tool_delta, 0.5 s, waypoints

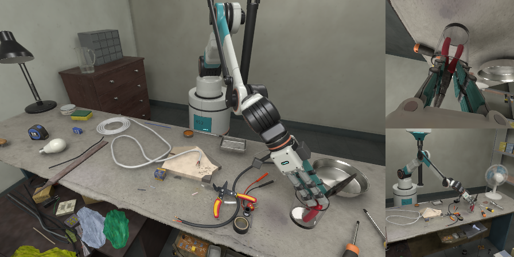R 315 417 343, 57 73 -38, 50 5 86, 26. Camera 521, -1 53 85, 100 1 0

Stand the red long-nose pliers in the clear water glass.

R500500500500499500515
